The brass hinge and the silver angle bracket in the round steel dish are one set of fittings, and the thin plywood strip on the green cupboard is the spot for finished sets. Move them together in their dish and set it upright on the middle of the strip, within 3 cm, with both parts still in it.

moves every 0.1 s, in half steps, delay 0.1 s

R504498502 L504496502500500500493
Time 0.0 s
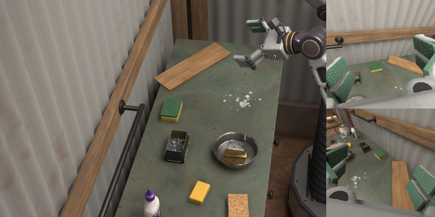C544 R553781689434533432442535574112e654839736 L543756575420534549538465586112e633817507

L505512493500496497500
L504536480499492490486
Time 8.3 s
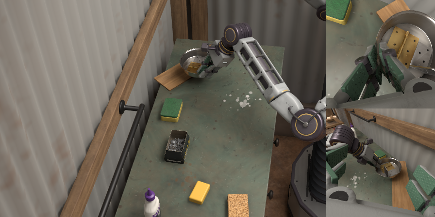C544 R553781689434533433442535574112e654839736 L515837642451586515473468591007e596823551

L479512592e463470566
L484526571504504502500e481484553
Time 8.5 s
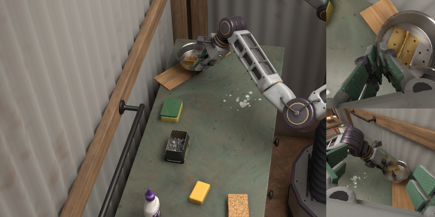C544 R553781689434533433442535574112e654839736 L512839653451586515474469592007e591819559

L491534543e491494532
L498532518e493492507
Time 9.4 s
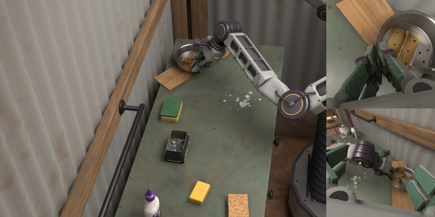C544 R553781689434533432442535574112e654839736 L510849661451585517476468591007e588816564

L501494499501500501500
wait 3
L503494497
hold
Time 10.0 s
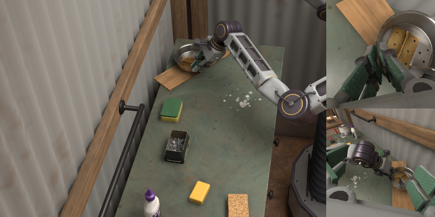C544 R553781690434533432442535574112e654839736 L510849661450585517476468592007e588816564

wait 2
L503496500500500500521
hold
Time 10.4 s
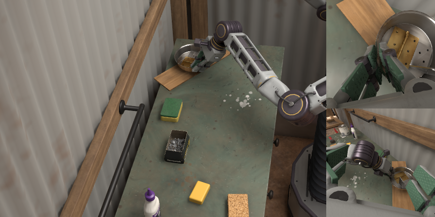C544 R553781690434533432442535574112e654839736 L510849661450585517476468591007e588816564

hold
hold
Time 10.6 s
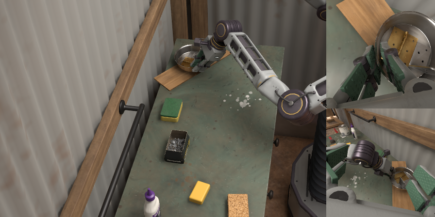C544 R553780689434533432442535574112e654839736 L510848661451585516476468592019e588816565

L503494497
L512480495
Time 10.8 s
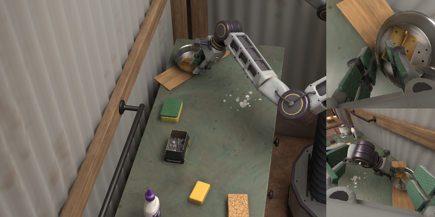C544 R553781689434533432442535574112e654839736 L510848661450585517476468592029e588816564

L524462491500500497511
L536442489
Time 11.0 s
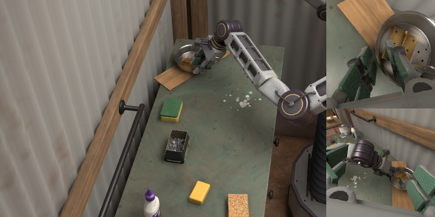C544 R553781690434533432442535574112e654839736 L511847660450585517476468591029e588816564

L539426486500500500526
L540418485
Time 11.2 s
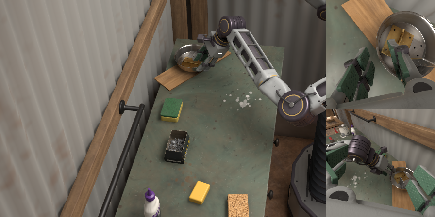C544 R553781690434533432442535574112e654839736 L515841659451586517475468591040e588815562

L539420486499500499519
L532434487499500499500
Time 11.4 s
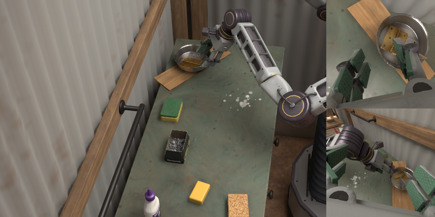C544 R553780689434533432442535574112e654839736 L519832658451585517476467591057e587813560

L522450491
L512472495
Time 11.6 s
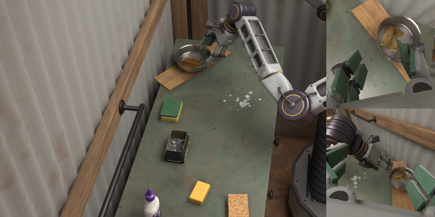C544 R553781689434533432442535574112e654839736 L523825657451586517476468591067e586811559

hold
hold
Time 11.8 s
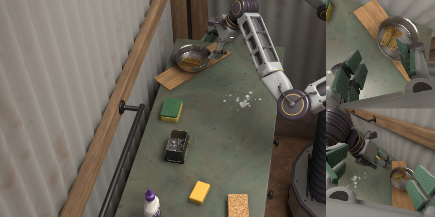C544 R553781689434533432442535574112e654839736 L524822656451586517475468591067e585810559

hold
hold
